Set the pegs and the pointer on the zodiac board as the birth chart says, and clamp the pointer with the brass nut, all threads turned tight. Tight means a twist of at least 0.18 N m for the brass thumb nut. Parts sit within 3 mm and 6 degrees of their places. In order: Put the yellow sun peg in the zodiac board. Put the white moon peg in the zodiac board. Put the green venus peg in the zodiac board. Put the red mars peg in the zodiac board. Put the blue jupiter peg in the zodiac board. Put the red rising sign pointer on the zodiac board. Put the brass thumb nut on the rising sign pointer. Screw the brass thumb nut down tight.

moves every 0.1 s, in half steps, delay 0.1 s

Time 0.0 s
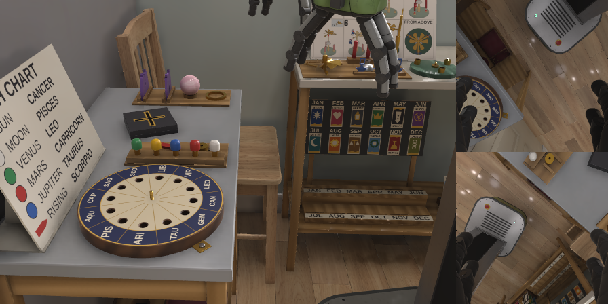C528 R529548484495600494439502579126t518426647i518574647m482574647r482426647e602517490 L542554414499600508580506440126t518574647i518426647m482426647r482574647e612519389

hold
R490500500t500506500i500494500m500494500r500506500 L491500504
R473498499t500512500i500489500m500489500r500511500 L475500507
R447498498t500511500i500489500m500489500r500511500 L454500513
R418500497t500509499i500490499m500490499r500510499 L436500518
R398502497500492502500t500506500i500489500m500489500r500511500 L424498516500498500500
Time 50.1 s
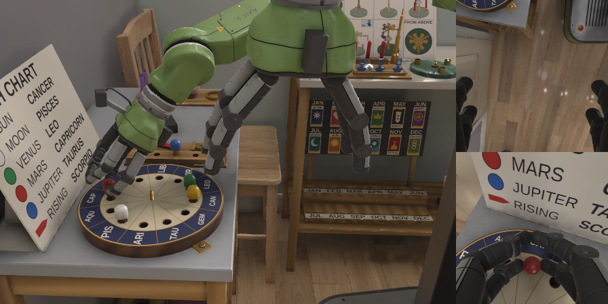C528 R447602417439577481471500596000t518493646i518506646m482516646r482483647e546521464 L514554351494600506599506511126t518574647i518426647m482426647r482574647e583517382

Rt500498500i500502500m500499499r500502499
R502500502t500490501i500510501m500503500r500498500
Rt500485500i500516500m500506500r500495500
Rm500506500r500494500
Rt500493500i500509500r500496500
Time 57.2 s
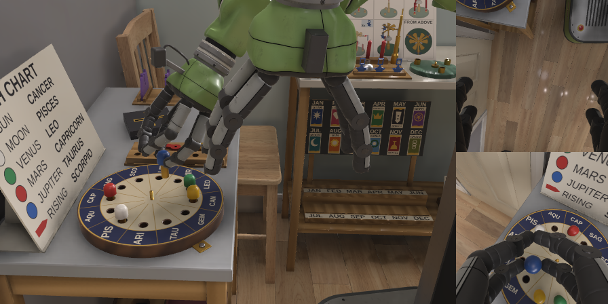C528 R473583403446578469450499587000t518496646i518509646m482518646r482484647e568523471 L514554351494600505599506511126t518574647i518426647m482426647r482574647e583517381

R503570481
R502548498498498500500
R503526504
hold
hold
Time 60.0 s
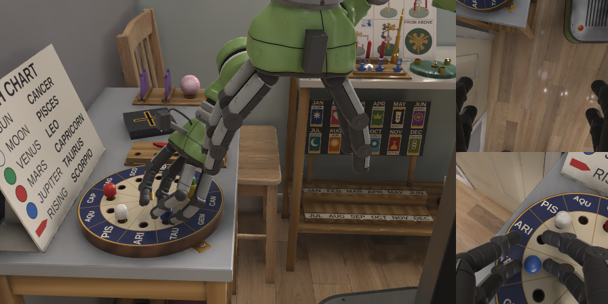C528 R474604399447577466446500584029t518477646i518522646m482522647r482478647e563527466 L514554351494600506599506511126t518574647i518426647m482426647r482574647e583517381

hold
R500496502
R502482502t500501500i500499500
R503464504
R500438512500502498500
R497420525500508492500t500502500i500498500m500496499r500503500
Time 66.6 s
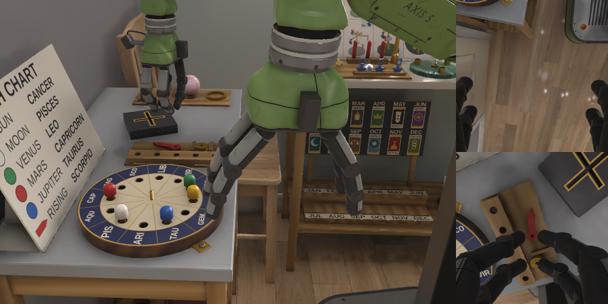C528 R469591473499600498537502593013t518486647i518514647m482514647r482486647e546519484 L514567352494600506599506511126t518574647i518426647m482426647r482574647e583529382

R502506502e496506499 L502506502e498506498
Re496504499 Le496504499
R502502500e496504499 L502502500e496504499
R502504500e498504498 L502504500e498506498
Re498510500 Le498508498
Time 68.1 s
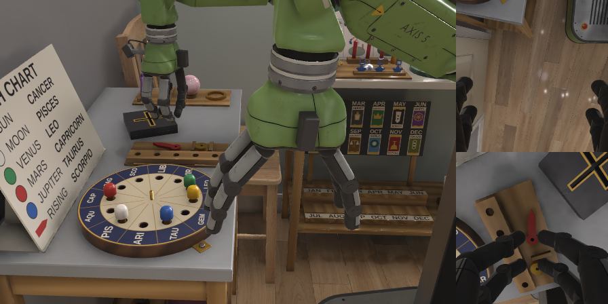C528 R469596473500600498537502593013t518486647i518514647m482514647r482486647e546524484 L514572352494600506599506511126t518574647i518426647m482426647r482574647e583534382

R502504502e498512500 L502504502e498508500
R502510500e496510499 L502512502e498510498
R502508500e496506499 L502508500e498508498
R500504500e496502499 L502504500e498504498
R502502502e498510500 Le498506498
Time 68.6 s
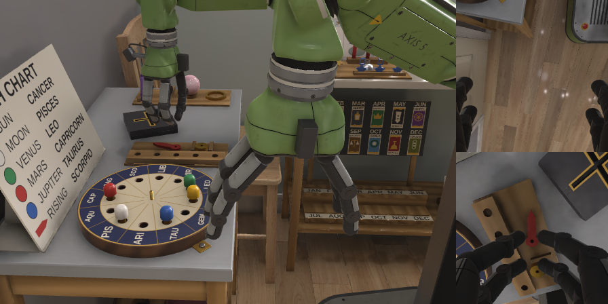C528 R469597472499600498537502593013t518486647i518514647m482514647r482486647e546526484 L514574351494600506599506511126t518574647i518426647m482426647r482574647e583536382

R502506502e496508499 L502506502e498508500
Re498510500 Le498510500
hold
hold
hold
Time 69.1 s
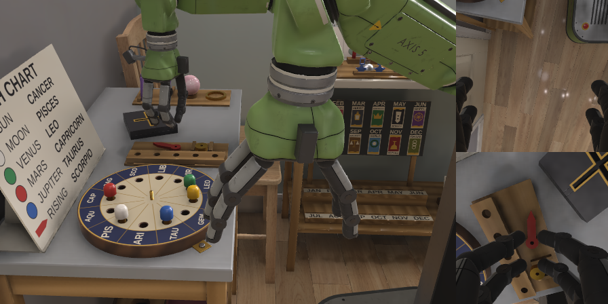C528 R469599473499600498537502593013t518486647i518514647m482514647r482486647e546528484 L514575352494600506599506511126t518574647i518426647m482426647r482574647e583538382

hold
R500510500502500500500
R500524498
R500532498502500500500
R502530500
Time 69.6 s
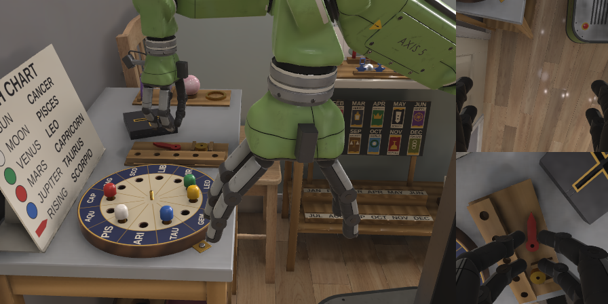C528 R469603472500600499537501593013t518486647i518514647m482514647r482486647e544529483 L514575352494600506599506511126t518574647i518426647m482426647r482574647e583538381

R502518502
hold
hold
hold
R502506500
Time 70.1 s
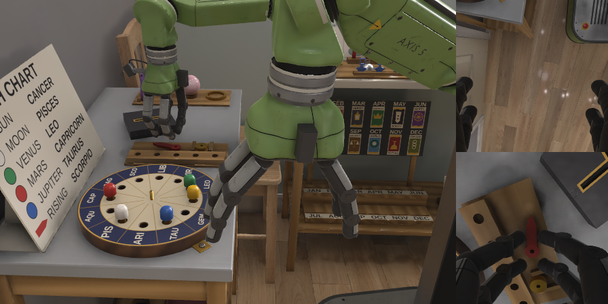C528 R469605472500600500537501593013t518486647i518514647m482514647r482486647e544530483 L514575352494600506599506511126t518574647i518426647m482426647r482574647e583538381

R502516500
R502522502
R500520502
R502518502
R502512500t500503500i500497500m500497500r500503500
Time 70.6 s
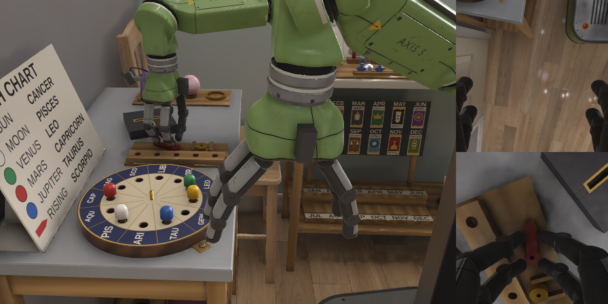C528 R469610472500600500537500593013t518486647i518514647m482514647r482486647e544531483 L514575352494600506599506511126t518574647i518426647m482426647r482574647e583538381

R502508500t500505500i500495500m500495500r500505500
Rt500505500i500495500m500495500r500505500
Rt500505500i500495500m500499500r500501500
Rt500505500i500495500
R502500502t500503500i500497500m500497499r500503499
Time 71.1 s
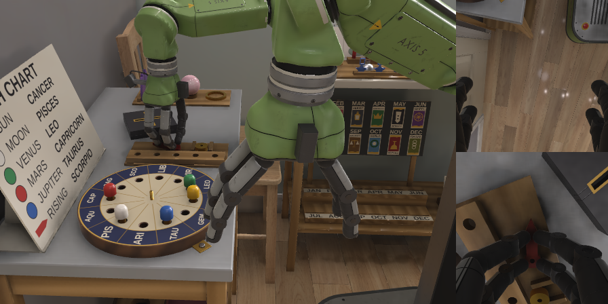C528 R468611472500600500537501593000t518493647i518508647m482512647r482488647e543532483 L514575352494600506599506511126t518574647i518426647m482426647r482574647e583538381

Rt500502498i500495497m500492497r500508497
R502492502t500504497i500492496m500489496r500511496
R502484502
R502476500
R502470500
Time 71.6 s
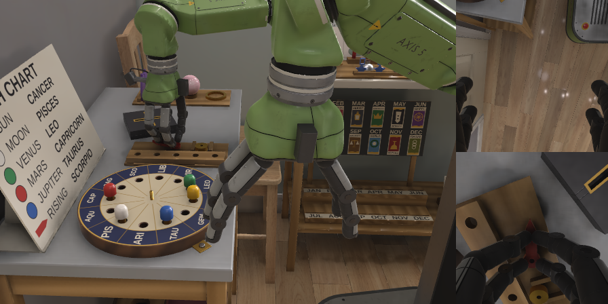C528 R469609472500600500537501593000t518493646i518507646m482512647r482487648e544531483 L514575352494600506599506511126t518574647i518426647m482426647r482574647e583538381

R502452500
R502432498500502500500
R501416486500508500500
R500412465500514498500
R498430435500524498500
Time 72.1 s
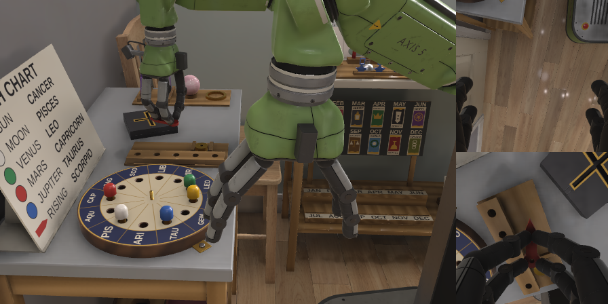C528 R468591469499600499542501591000t518493646i518507646m482512647r482487648e545525482 L514575352494600505599506511126t518574647i518426647m482426647r482574647e583538381

R495456409502534498500
R496480395502540498500
R494490391500542500500
R496498393498542500500
R497500395498542500500
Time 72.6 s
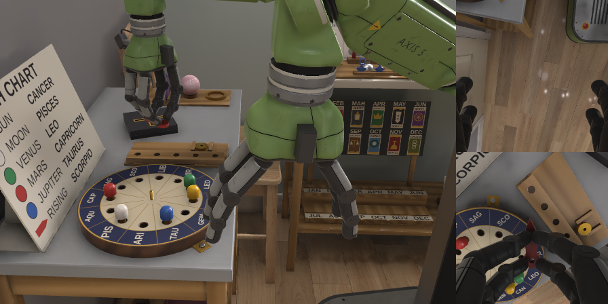C528 R467585443500600500570500571000t518493646i518507646m482512647r482487648e539522470 L514575351494600505599506511126t518574647i518426647m482426647r482574647e583538381

R497508397500542500500
R496520403500538502500
R497546427498528502500
R498568456498518502500
R501564482
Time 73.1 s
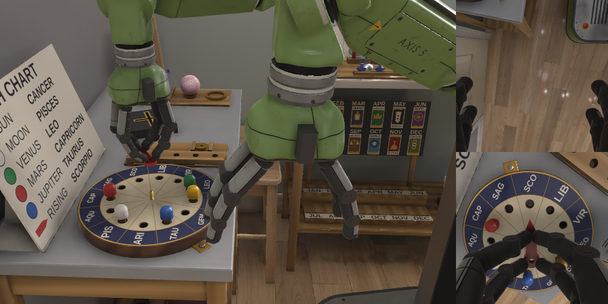C528 R466594421500600501588499548000t518493646i518507646m482511647r482487648e533521457 L514575351494600506599506511126t518574647i518426647m482426647r482574647e583538382

R502546498
R501522506
R503508506498502500500
hold
hold
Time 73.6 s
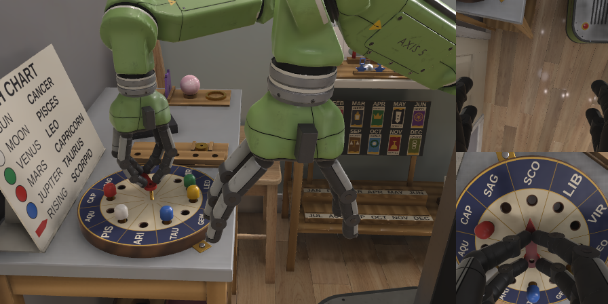C528 R466601420500600500589500546000t518493646i518507646m482511647r482487648e532523457 L514575352494600506599506511126t518574647i518426647m482426647r482574647e583538382

R501504504
R501510504
R503512504
R503510504
R502506502
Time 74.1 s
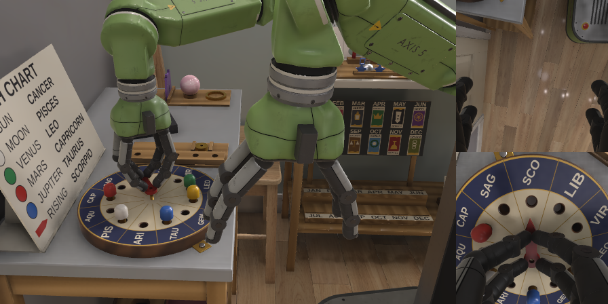C528 R466603420500600500589500546000t518493646i518507646m482511647r482487648e532523457 L514575351494600506599506511126t518574647i518426647m482426647r482574647e583538382

R502500502
hold
hold
R502504502
R502510502
R503514504
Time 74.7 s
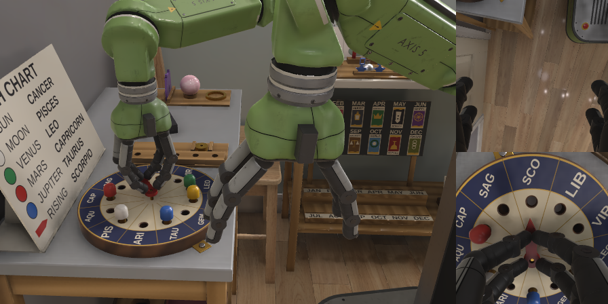C528 R465604420500600500589500546000t518493646i518508647m482512647r482487648e531523457 L514575351494600506599506511126t518574647i518426647m482426647r482574647e583538382

R503514504
R502508502t500501499i500496498m500493497r500508497
Rt500496500i500502499m500499498r500503498
Rt500493500i500506500m500502499r500499499
Ri500508501m500503500r500498499
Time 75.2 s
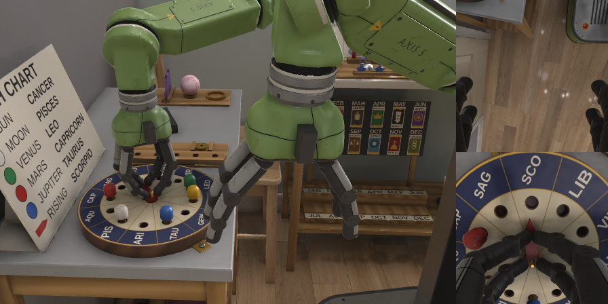C528 R465607420500600500589500546001t518491646i518508646m482512647r482488647e531523456 L514575351494600506599506511126t518574647i518426647m482426647r482574647e583538382

Rt500496501i500506501r500497500
R503496504r500498500
R503482504
R503464504e505490503 Le498502498
R506438509501498504500
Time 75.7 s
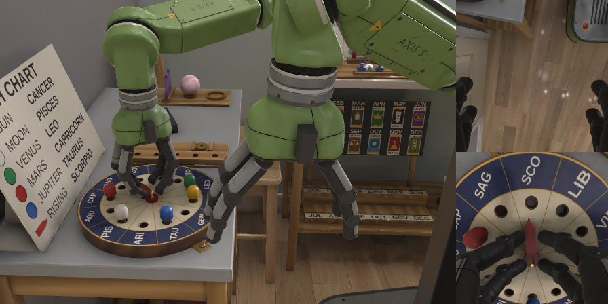C528 R465605420500600500589500546013t518485647i518515647m482515647r482485647e532523457 L514575351494600506599506511126t518574647i518426647m482426647r482574647e583538381

R512420520505494505500t500498500i500502500m500502500r500498500
R525424546512488512500
R534440571520482521500
R546468591525478526500
R547486599530476527500
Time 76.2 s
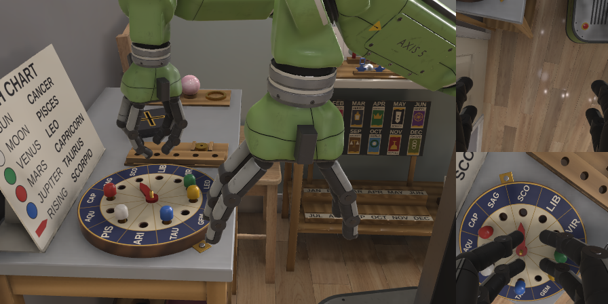C528 R469589429490599507584504554017t518484647i518516647m482516647r482484647e543527463 L514575351494600506599505511126t518574647i518426647m482426647r482574647e583538381

R548500605533476526500
R546502603535476526500
R548504603535476526500
R547510599537478524500
R538532582532482518500
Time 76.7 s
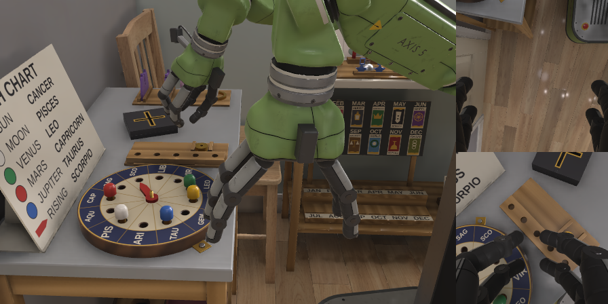C528 R481587458460587530568506573017t518484647i518517647m482516647r482483647e575539480 L514575351494600506599505511126t518574647i518426647m482426647r482574647e583538381

R527554558523488512500
R514558532511494506500
R504546511505498503500
R500526502
hold
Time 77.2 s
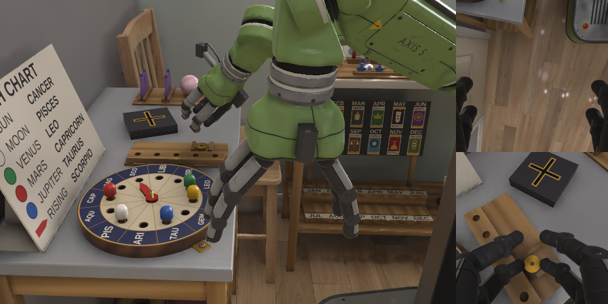C528 R485599469451579538562500579017t518484647i518517647m482517647r482483647e582544484 L514575352494600506599506511126t518574647i518426647m482426647r482574647e583538381

hold
hold
R502508500
R502518500
R500524500
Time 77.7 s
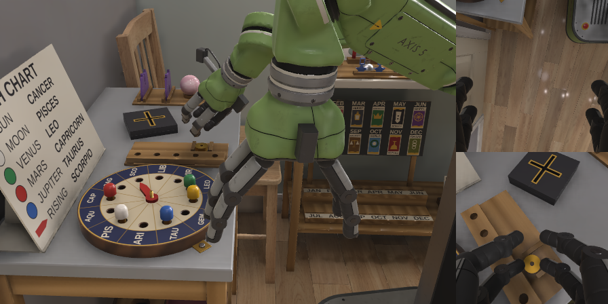C528 R486601469451579538562500579017t518484647i518517647m482517647r482483647e582545484 L514575352494600506599506511126t518574647i518426647m482426647r482574647e583538381

R500524500
R502524502
R502518502
R502510502
hold
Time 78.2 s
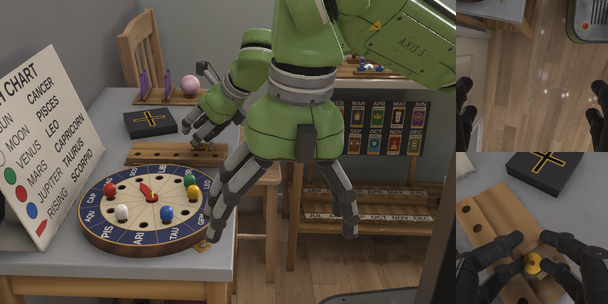C528 R485606468451579538562500579017t518484647i518517647m482517647r482483647e581546484 L514575352494600506599506511126t518574647i518426647m482426647r482574647e583538381

hold
Rt500504500i500497500m500496500r500503500
Rt500506500i500495500m500494500r500505500
Rt500506500i500495500m500494500r500505500
Rt500506500i500494500m500493500r500505500
Rt500506500i500494500m500498499r500501500
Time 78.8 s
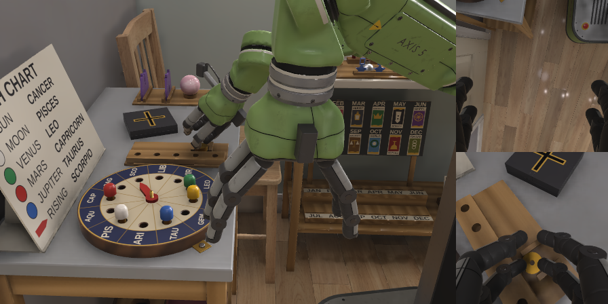C528 R485606468451579538562500579007t518490647i518512647m482514648r482485647e581546484 L514575352494600506599506511126t518574647i518426647m482426647r482574647e583538381

Rt500506500i500494500r500501499
Rt500502499i500497499m500496498r500504498
R502490502t500503498i500495497m500490497r500509497
R502478502
R500460500i500496498
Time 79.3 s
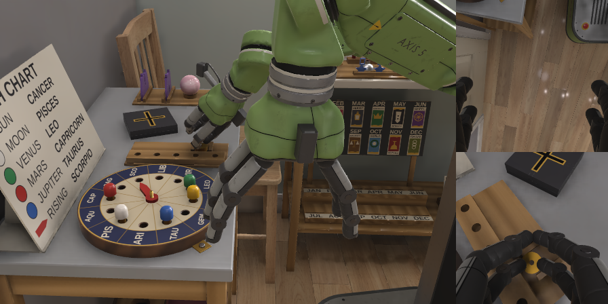C528 R486605469451579538562500579000t518494646i518507646m482513648r482485647e582546484 L514575352494600506599506511126t518574647i518426647m482426647r482574647e583538381

R500446498500498500500
R495428487500490498500 L502498502
R491420473499482496500
R486430460499474492500
R483450452498468490500
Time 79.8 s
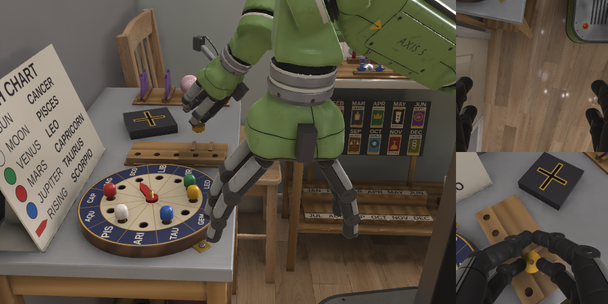C528 R484589464450580533554500584000t518495646i518507646m482512648r482485648e581541484 L514575352494600506599506511126t518574647i518426647m482426647r482574647e583538381

R480470449496466491500
R480482449497464493500
R482492448497464494500
R482496448495464495500
R482498448495464497500
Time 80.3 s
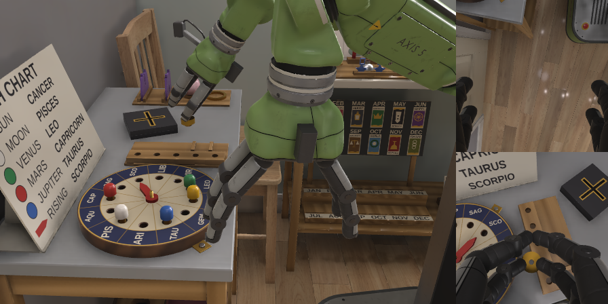C528 R479584450448584515525498597000t518495646i518507646m482512648r482485648e576539481 L514575352494600506599506511126t518574647i518426647m482426647r482574647e583538381

R482498448496464499500
R482498448498464500500
R483498450496464501500
R482498448496464503500t500502499
R483500450497464505500
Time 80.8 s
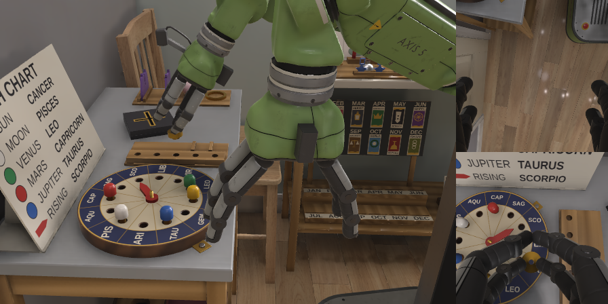C528 R473583436448585496493501600000t518494646i518507646m482512648r482485648e571538478 L514575352494600506599506511126t518574647i518426647m482426647r482574647e583538381

R482500448497462507500
R481498451495464507500
R483504450496464509500
R483510452496466511500
R486536460498472511500
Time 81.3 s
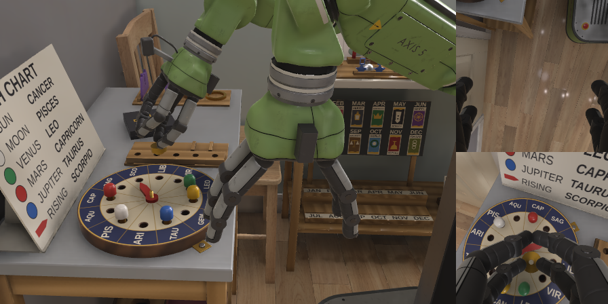C528 R468584421447581477461501592000t518494646i518507646m482512648r482485648e567539475 L514575352494600506599506511126t518574647i518426647m482426647r482574647e583538381

R488554470498478509500
R495554485
R499540496498496502500
R502522502
R505508503500500500500
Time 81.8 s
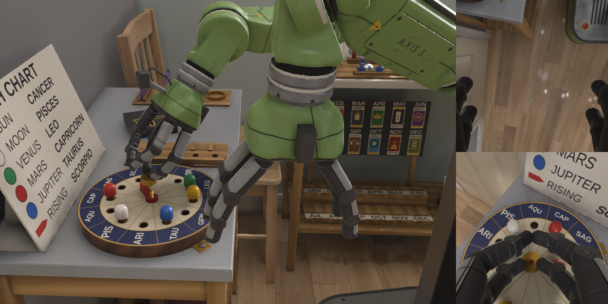C528 R466596415447579469449500586000t518494646i518507646m482512648r482485648e565542474 L514575351494600506599506511126t518574647i518426647m482426647r482574647e583538381

hold
hold
hold
R501504504
R501508504
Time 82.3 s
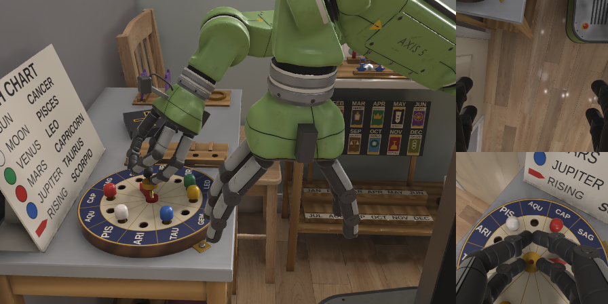C528 R466596415447579469449500586000t518494646i518507646m482512648r482485648e566542475 L514575352494600506599506511126t518574647i518426647m482426647r482574647e583538381

R503510504
R503510504
hold
hold
hold
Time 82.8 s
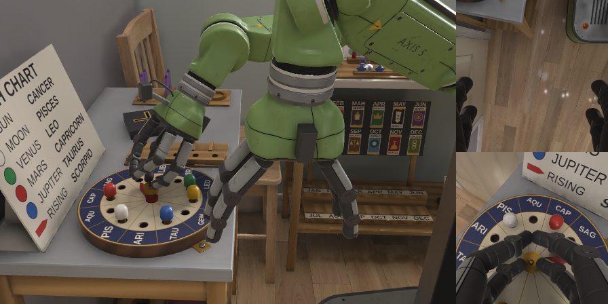C528 R466599416447579469449500586000t518494646i518507646m482512648r482485648e566543475 L514575352494600506599506511126t518574647i518426647m482426647r482574647e583538381

hold
R502502500500502500500
R502508502500508500500
R502506502500524500500
R502502502500540500500
R502502502500554500500i500497499
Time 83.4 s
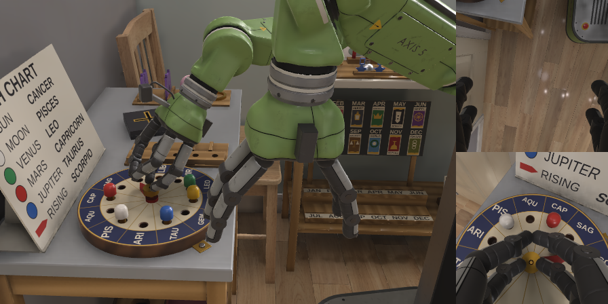C528 R466600416443579478464500593000t518494646i518507646m482512648r482485648e566543473 L514575352494600506599506511126t518574647i518426647m482426647r482574647e583538381

R502502502500564500500
R502500500500566500500
R502500500500564500500
R502500500500552500500
R502500502500536500500t500502499
